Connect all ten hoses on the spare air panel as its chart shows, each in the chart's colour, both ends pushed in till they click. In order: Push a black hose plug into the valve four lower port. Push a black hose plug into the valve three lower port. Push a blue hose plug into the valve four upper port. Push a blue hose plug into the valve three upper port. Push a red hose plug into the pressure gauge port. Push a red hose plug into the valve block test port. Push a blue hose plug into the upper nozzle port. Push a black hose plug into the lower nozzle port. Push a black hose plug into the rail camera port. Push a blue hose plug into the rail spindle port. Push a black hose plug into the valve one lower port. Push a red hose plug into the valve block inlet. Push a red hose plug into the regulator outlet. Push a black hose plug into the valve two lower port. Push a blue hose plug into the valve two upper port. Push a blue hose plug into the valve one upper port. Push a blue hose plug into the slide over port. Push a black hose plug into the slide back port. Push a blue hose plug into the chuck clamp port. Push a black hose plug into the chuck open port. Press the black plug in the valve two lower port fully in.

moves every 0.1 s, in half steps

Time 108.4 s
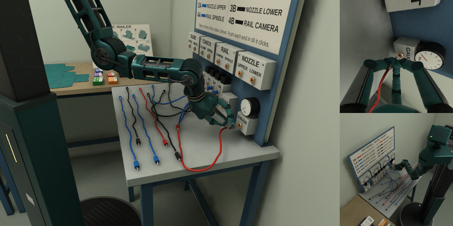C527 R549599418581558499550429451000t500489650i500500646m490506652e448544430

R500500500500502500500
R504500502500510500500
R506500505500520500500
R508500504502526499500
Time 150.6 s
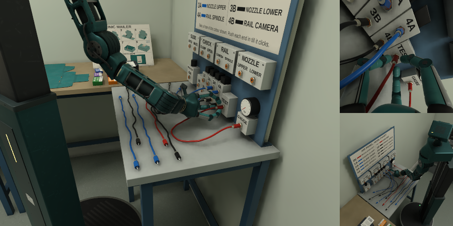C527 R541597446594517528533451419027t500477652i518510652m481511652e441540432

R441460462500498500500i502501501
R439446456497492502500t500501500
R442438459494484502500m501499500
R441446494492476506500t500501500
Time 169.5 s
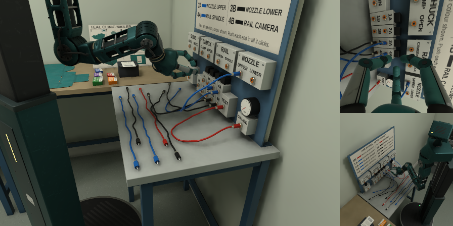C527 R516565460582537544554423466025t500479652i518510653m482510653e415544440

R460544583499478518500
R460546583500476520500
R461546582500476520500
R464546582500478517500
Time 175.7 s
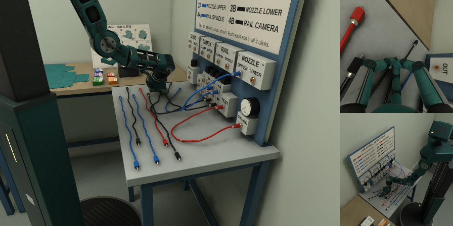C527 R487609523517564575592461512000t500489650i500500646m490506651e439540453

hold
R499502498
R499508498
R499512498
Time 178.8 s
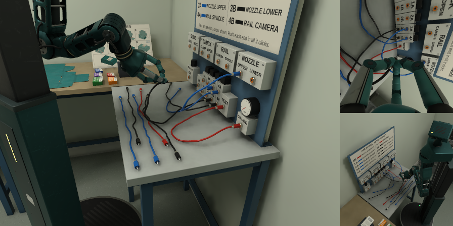C527 R491568442581554521558429459000t500489650i500500645m490506651e396542449

R554470415494520495500
R569470428493518498500
R582472443492518499500
R593474458492518499500
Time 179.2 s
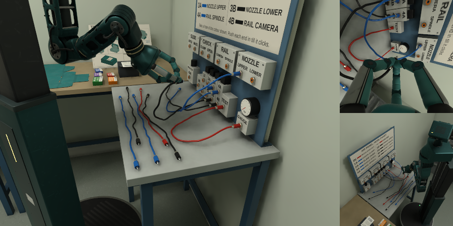C527 R504561426585553508550426456000t500489650i500500645m490506651e411544443

R596476465494518499500
R599480468494516499500
R599484468493514500500
R596486471494514502500
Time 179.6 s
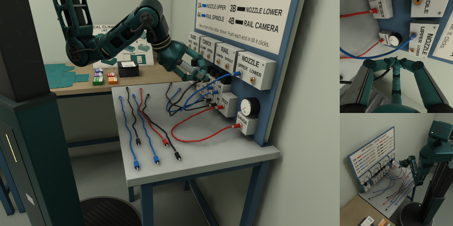C527 R525557419585553495545424454000t500489650i500500645m490506651e429543435

R592486473495514504500
R584490479495514504500
R574494485497512502500
R559500496498506501500
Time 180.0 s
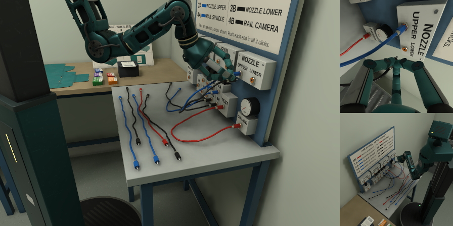C527 R543555413583554486542423452000t500489650i500500645m490506651e445538431

R544502505
R524504505
R508502501
hold
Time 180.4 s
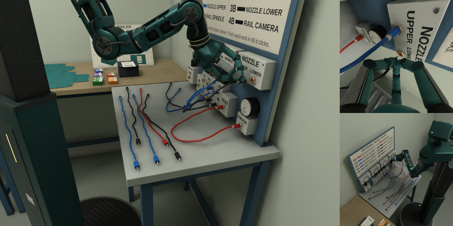C527 R549556414583554485542423452000t500489650i500500645m490506651e450536431

R500498500
hold
hold
R508500504500510497500
R515500504499518496500
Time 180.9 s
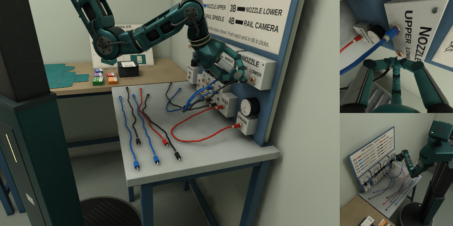C527 R551556414582553482539423450000t500489650i500500645m490506651e450536431

R516500505500514497500
R514498505
R512500503500502500500
R512500503
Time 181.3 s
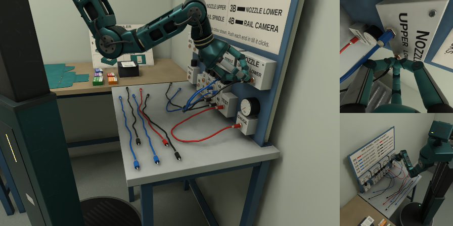C527 R553556415582553477536423448000t500489650i500500645m490506651e452536432

R516498505
R519498506
R519498506
hold
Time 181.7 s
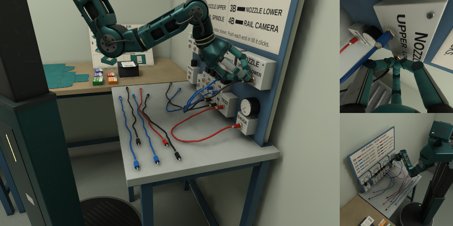C527 R554556415581554477536423448000t500489650i499500645m490506651e453535432

hold
R511500502t500528481i476486476m535480467
R507500502t500520488i484491486m527484478
Rt500503497i503502500m509495493
R507500502t500491502i517510507m494504501
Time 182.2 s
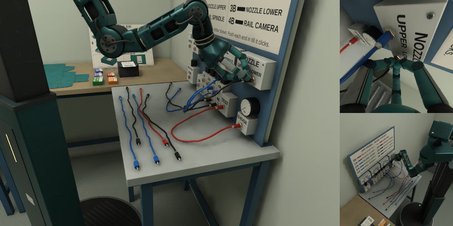C527 R554556415581553477536423448000t500489650i500500646m490506651e453535432

R504500502t500489503i518511507m491505502
R500502500500498497500t500489504m491505503
R495504496503490490500t500496501m495503501
R496506495504480482500i506503502m499501500
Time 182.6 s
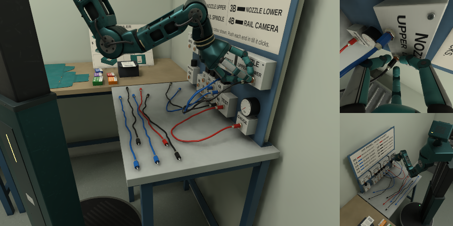C527 R554556415584551480535422448025t500477653i515509652m481511653e451536432

R494508492505476476500i505503501
R494508492504476475500t500501500i501501500
R494510492504478475500
R495510494504476475500
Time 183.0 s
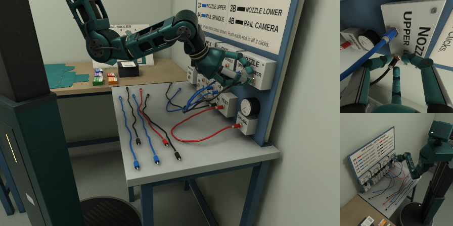C527 R553557414593536496530418452027t500479653i519511653m481511652e445539430

R497508492505476476500
R497508492505476476500
R497508492506476475500
R495508494505478476500
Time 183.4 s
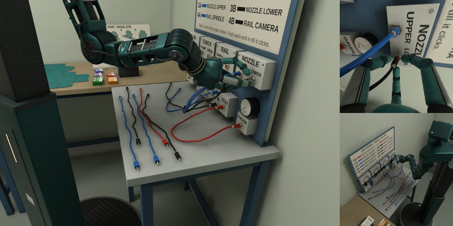C527 R553559413597519514523415453026t500479653i519511652m481511652e442539427

R498504497501486484500
hold
R500500500500500500500
R500500500t500503500i498499500m502499500
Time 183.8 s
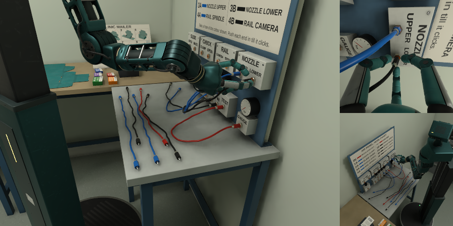C527 R552559413597512520520414454026t500479653i519511652m481511652e442539425

Rt500505500i496497500m504498500
Rt500505500m504498500
Rt500505500i496497500m504497500
Rt500505500i495497500m504497500
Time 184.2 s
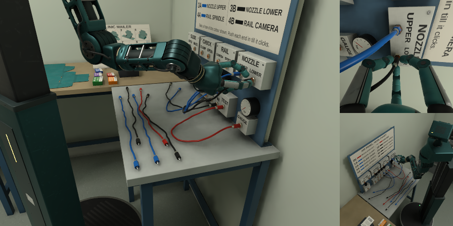C527 R552559413597512520520414454017t500484653i515509653m485509653e442539425

Rt500500499m504497500
Ri495497500m505497500
Rt500501500i499499500m501500500
Rt500515494i484491490m516491490
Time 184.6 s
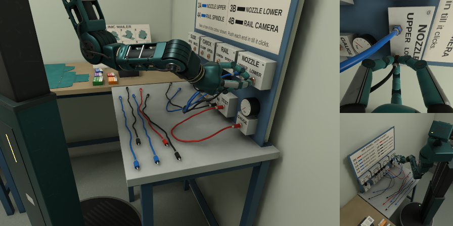C527 R552559413597512520520414454011t500485652i511507653m488507653e442539425

Rt500527485i471483476m529483476
Rt500533476i462478462m538478462
Rt500532477i463479464m537479464
Rt500531478
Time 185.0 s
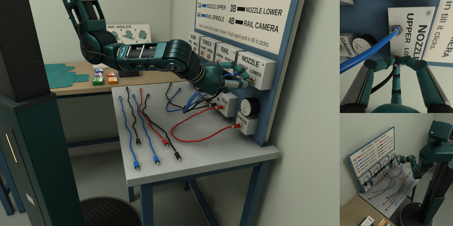C527 R553559413597512520520414454006t500488652i510506651m490506651e442539425

hold
hold
R502498499500496503500
R504498499499494506500
R511498502
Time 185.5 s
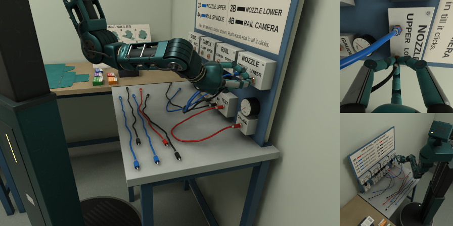C527 R553559413596514522523414455006t500488652i510505651m490506651e444538424

R516500505
R523500508
R532500509t500531478i464480466m536480466
R534500509
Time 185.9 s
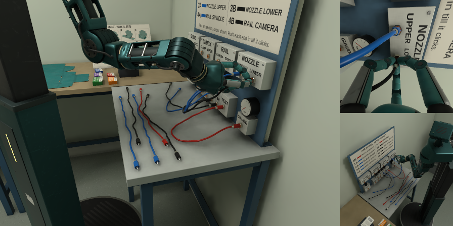C527 R553559413596515522524414454006t500489651i509505651m490506651e445537424

R537500510
R530500507
hold
hold
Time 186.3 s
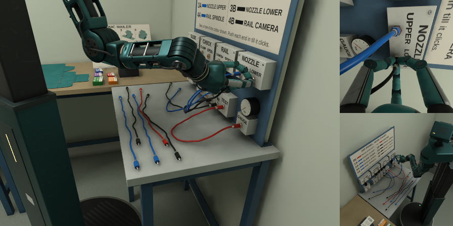C527 R554559413596515523524414454006t500489651i509505651m490506651e447537424

hold
R519500506
R508500501
R502500499
R494500499
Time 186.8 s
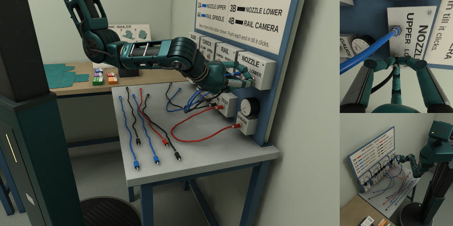C527 R554559413596515523524414455006t500489651i509505651m490506651e445537424

R494500499
hold
hold
R498500501t500517490i479488485m521488485
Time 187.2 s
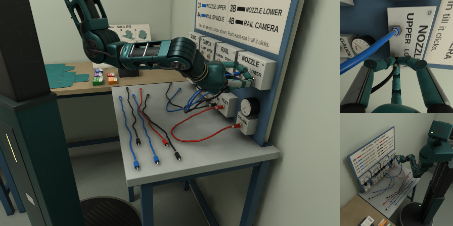C527 R554559413596515523524414455006t500489651i509505651m490506651e445538424

R500500503t500501500i499500500m501500500
Rt500499500i501500500m499500500
R501500502t500499500i501500500m499500500
Rt500499499i501500499m499500499
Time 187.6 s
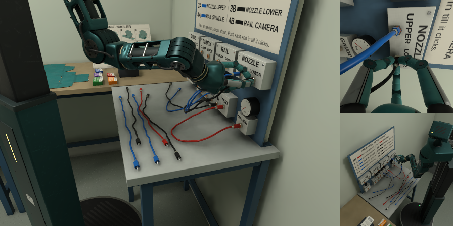C527 R554559413596515522524414455011t500486652i512507652m488507652e445538424

R498500501t500498499i501501499m499501499
R480494497t500492500i508504500m493504500
R460486493t500492501i508505501m492505501
R440470493i506503501
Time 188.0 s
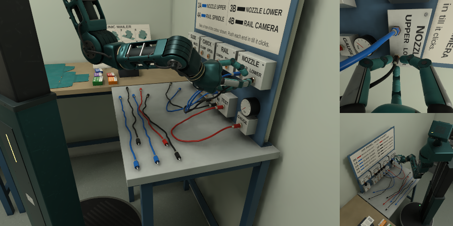C527 R550558412596515522524414455024t500479652i517510652m482510652e442539425

R428458497500498500500m498501501
R424452512500494503500
R428458534500490507500
R445482564498486511500t500501500m501499500
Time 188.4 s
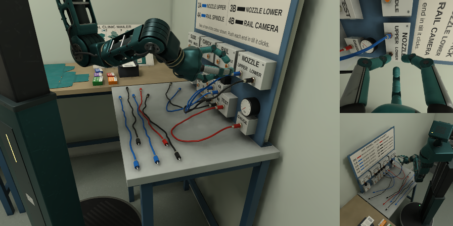C527 R535549415595518526528415456028t500477653i519511652m480511653e433542429

R462510586500484513500
R472528599500482513500
R473530600500484513500
R473530600498482514500
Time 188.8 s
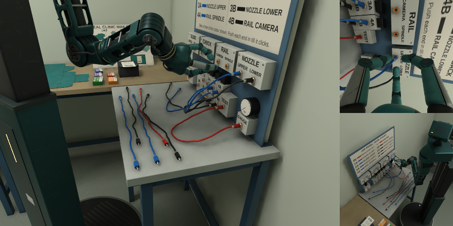C527 R528553434590527536540418460027t500478652i519511652m481511653e427543435

R474530599499482516500
R475530596501482514500
R476530598501484514500
R474530599499484516500
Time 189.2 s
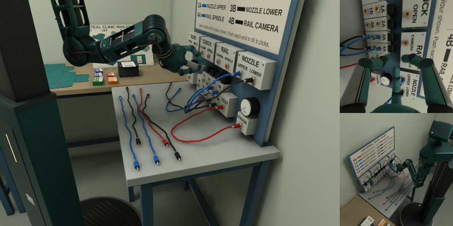C527 R522559455581536546553422466027t500478652i519511652m481511653e423544438

R474530599498482514500
R475530596500482513500
R475530596501482514500
R475532596499482516500
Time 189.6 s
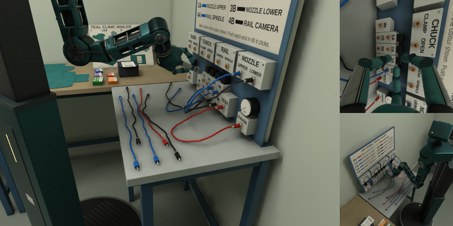C527 R517566476571544555564428474027t500478652i519511652m481511653e423544440

R476532598499482516500
R476532598501484514500
R476532598501484514500
R474532599500482513500
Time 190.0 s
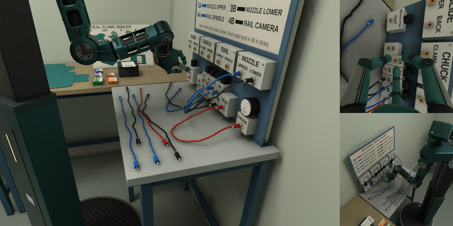C527 R511573497560551562574436482027t500478652i519511652m481511653e427543443

R476532598498482514500
R475534596499482516500
R475534596501484514500
R476534595501484514500
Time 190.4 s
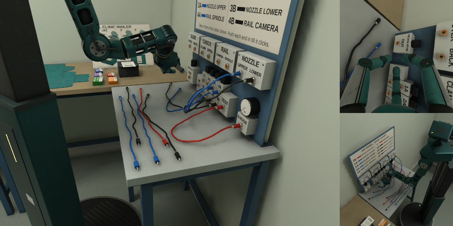C527 R506581518546557568582443492027t500478652i519511652m481511653e434542449

R476534595499484516500
R478534597499482516500
R476534595499482516500
R479532588501482514500
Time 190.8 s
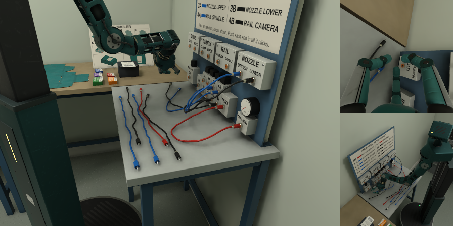C527 R500588538531562572588452502027t500478652i519511652m481511653e444537460

R483530578500484513500
R485524564500486513500
R489518548498488511500
R493510528
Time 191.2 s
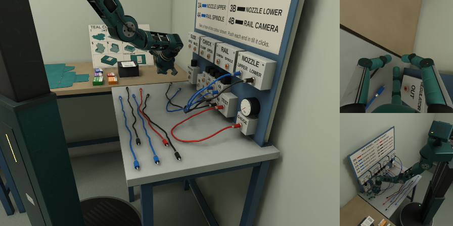C527 R497594552518564575591460511027t500478652i519511652m481511653e454529472

R498504511500496503500
R498502501
hold
hold
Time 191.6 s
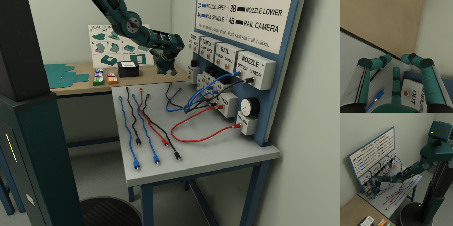C527 R496594554516564575591462513027t500478652i519511652m481511653e456527474

R500504500
R500518500e499518498
R500532500e499536498
R499540498e496546498
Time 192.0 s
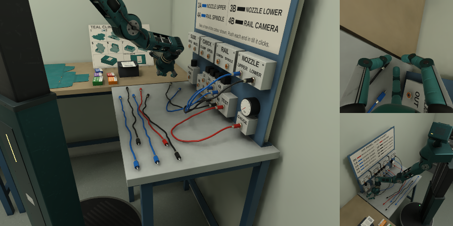C527 R496598554516564575591462513027t500478652i519511652m481511653e456530474

R500532500e499536498
R500518500e500520500
hold
hold
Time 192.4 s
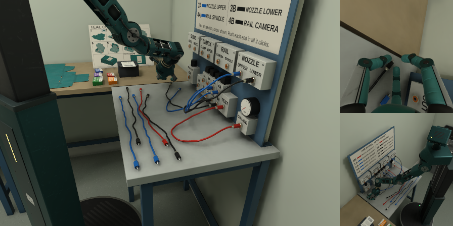C527 R496602554516564575591462513027t500478652i519511652m481511653e455535473

R510516497
R519530496
R518534497
R508530497t500503500i498499500m503498500
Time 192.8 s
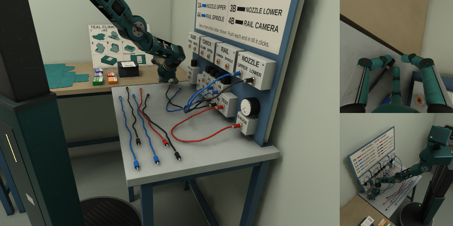C527 R499607553516564575591462513027t500478652i519511652m481511653e462529477

R500520497498502501500t500505500i496498500m505497500
R498510497t500505500e519472516
Rt500504500i496498500m504498500e510484510
R498504497t500501500i499499500m502499499
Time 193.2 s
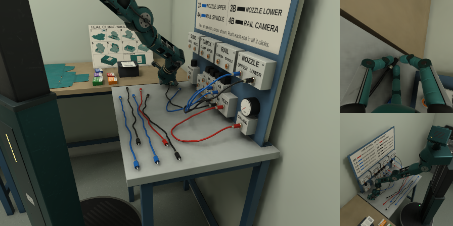C527 R499610553517564575592462512017t500484652i516509652m485508653e466523481

Rt500507496i491495495m510494494
Rt500509495i489494493m513492492
Rt500505497i494496496m509495495
Rt500506498m509495496
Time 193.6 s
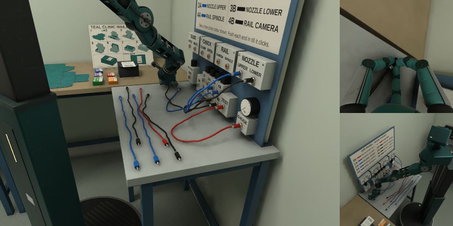C527 R499610553517564575592462512007t500486651i506504647m488507651e466523481

Ri499500501
Rt500507497i499499500m510494495
Rt500509495i496498498m513493493
R501504502499506498500i496498498e471536482
R501504502499514498500t500506497i500500501m510494495
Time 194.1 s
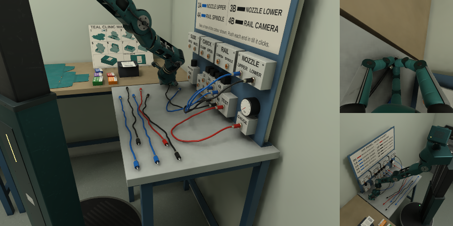C527 R499610553519565574592462510005t500486651i504502646m488507652e464525479

R500504500500514500500t500507497i500500501m511494494
R500508500t500509496i499499499m512493493
R501510502500502500500t500516492i490494493m520488487
R500512500t500526484i480488482m532481474
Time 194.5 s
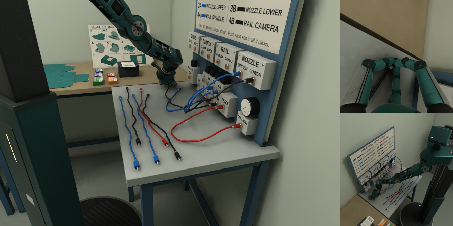C527 R499610553522564573592461506004t500487651i504502646m489507651e460530477

Rt500529480i475486476m536479467
Rt500529480
Ri478487479m534480468
hold
hold
